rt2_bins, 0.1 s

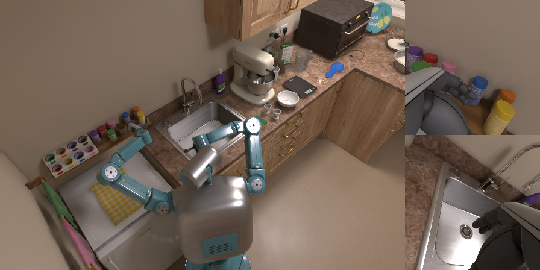R 410 3 1074, 0 0 -100, 100 0 0, 96, tips 15 -12 123, 21 106 124, 4 106 125. L 625 308 1167, 81 -32 -49, -37 -93 1, 70, tips 15 -6 125, 21 -89 126, 4 -92 125. Base. Camera -638 98 2399, 65 -8 -75, -19 -98 -6

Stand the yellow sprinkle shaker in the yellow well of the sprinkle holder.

0 128 128 128 128 128 128 0 128 128 128 128 128 128 128 128 128 136 129 128 129 130 134 108 128 128 128 128 128 128 128 128 128 128 128 128
